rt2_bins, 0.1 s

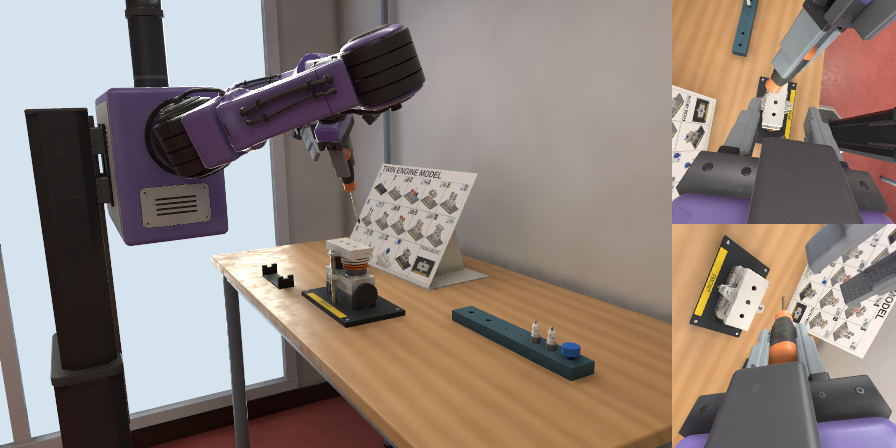R 415 -39 312, 39 37 -84, 61 58 54, 29. L 419 43 336, -1 -68 -73, -100 1 0, 54. Base. Camera -107 -1069 416, 43 88 -19, 90 -44 -4

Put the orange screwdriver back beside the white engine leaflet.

0 128 127 127 136 124 160 251 128 124 123 128 128 128 110 128 128 128
